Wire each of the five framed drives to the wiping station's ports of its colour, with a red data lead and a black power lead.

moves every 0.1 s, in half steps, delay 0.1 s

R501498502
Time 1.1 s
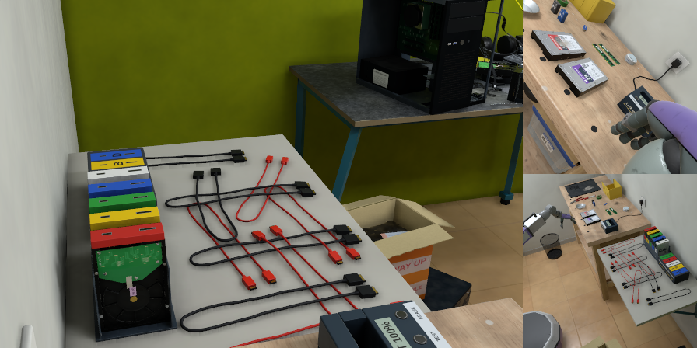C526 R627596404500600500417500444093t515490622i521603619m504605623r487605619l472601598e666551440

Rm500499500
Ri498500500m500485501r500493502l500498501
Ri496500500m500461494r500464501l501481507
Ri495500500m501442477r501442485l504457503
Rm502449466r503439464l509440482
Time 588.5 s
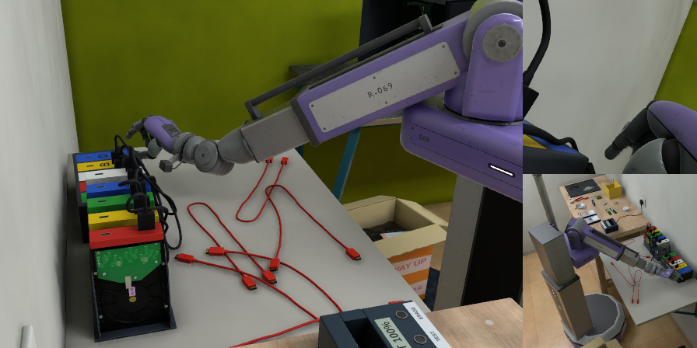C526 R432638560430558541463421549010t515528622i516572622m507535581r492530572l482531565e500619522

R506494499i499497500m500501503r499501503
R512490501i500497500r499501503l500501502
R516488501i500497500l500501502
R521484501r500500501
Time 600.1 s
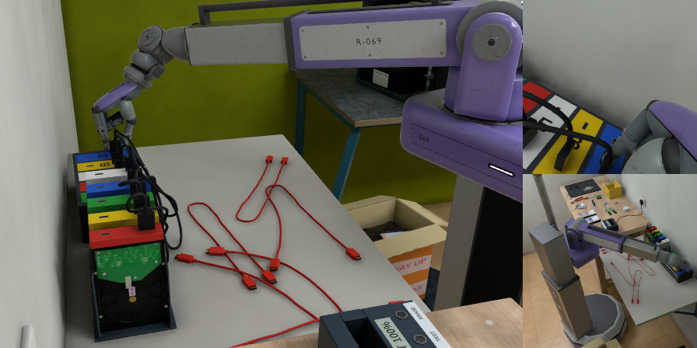C526 R426631544507597476405500470002t515532622i516564622m507533570r492529565l483531557e470579556

R502498499503500501500t506532484i505469488
R501500502508500503500t505529487i505472491
R499500503513500505500t503527488i504474491
R501502502512500503500t503525489i504475492
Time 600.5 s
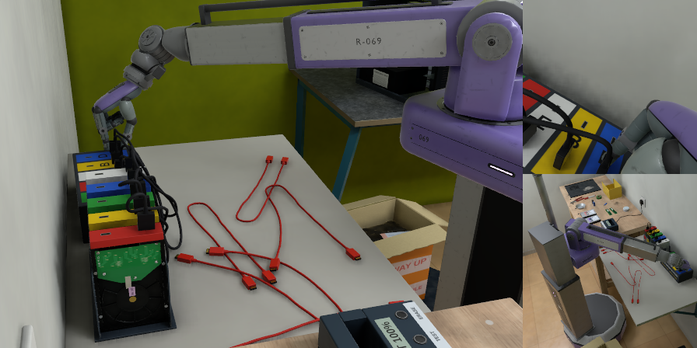C526 R426631544506598479405499470002t518532622i516564623m507533570r492529565l483531557e470579556

Rt502524490i501476492
R501500497t505523491i495476492
Rt506522491i498476492
Rt504522492i503478494
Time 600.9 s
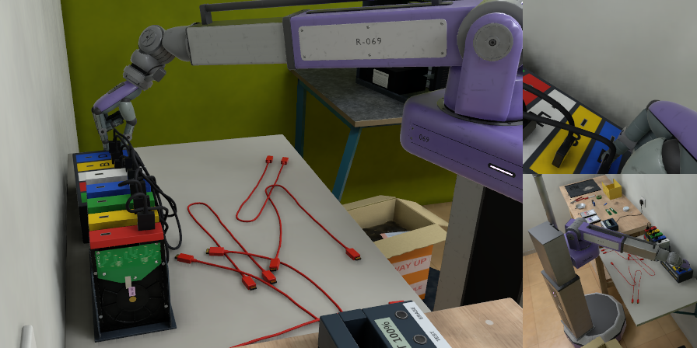C526 R426631544505598483405500470002t517532622i516565623m507533570r492529565l483531557e471578553

Ri500477493
hold
Rt502521492i501478494
Rt500521491i503479494
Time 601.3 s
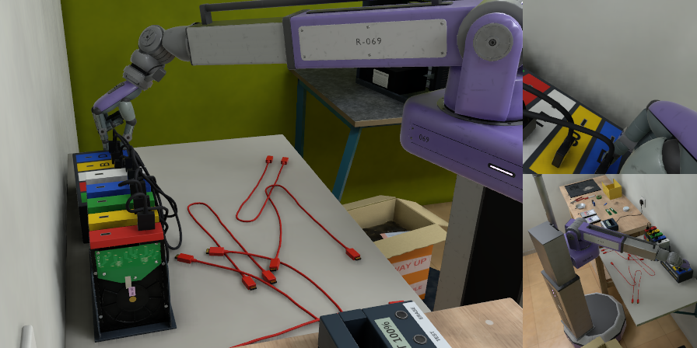C526 R426631544505598483405500470002t520532622i515565623m507532570r492529565l483531557e471578553

Rt501528487i505471490m500500501
Rt503539478i508460482
R502498499498498501500t503540477i508459481
R502496499496494500500
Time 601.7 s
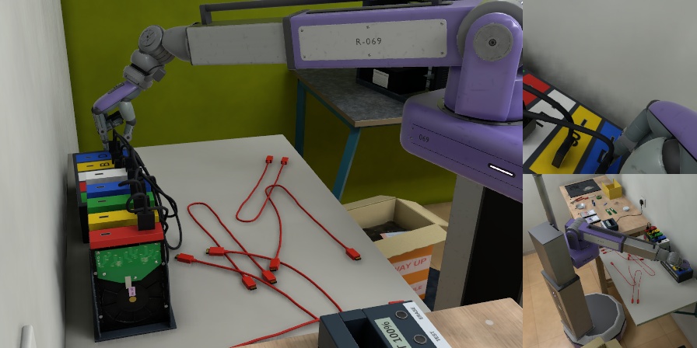C526 R426631544505598483405500470001t520532622i516565623m507532570r492529565l483531557e471578553

R502496499492492497500t502539477
R501496502489490494500
R499498503489492494500
R498498501492494497500
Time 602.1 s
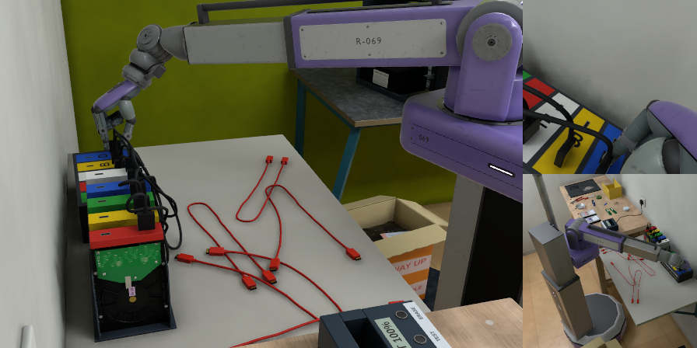C526 R426631544508597478407500464001t519533622i515565623m507532570r492529565l483531557e469579556

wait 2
R502498499
hold
R502498499498494501500
R500498500497488499500t501539477i508458480m500500499
